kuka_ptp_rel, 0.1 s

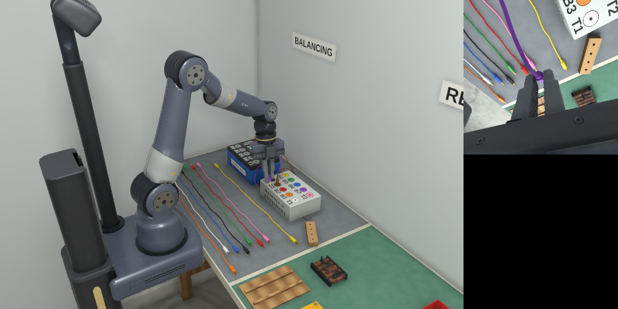R joints -7 28 93 -13 64 -63, 464 3 201, -5 -20 -98, 97 -25 0, 10. Torso joints 550. Base. Camera -210 -995 966, 41 77 -49, 87 -49 -4

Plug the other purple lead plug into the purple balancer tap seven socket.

PTP_REL {A1 1.51, A2 0.48, A3 -1.93, A4 3.10, A5 0.14, A6 -0.62}
GRIP(0.0)
